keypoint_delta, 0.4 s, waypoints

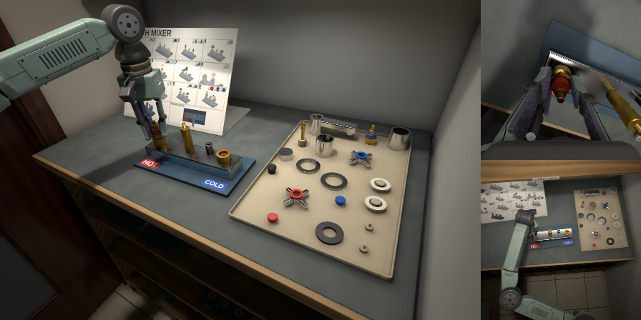R -243 318 590, 0 100 0, 99 0 -12, 26. Base. Camera 403, -5 59 81, 100 9 0

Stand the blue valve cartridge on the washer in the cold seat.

R500496500492500501510500498 B501500500
